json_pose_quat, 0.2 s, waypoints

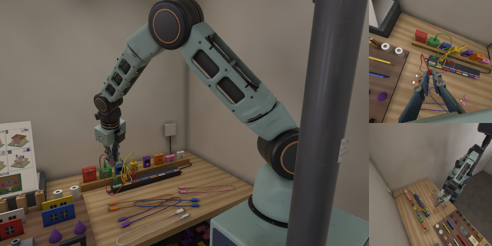R 615 207 194, 44 -13 -89, 39 -86 32, 12. Camera -192 448 518, 78 -58 -22, -59 -80 0
{"arm": {"position": [0.615, 0.207, 0.194], "rotation": [0.120, 0.942, 0.235, 0.206], "gripper": 0.012}}

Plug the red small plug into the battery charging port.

{"arm": {"position": [0.662, 0.246, 0.195], "rotation": [0.086, 0.947, 0.152, 0.270], "gripper": 0.000}}
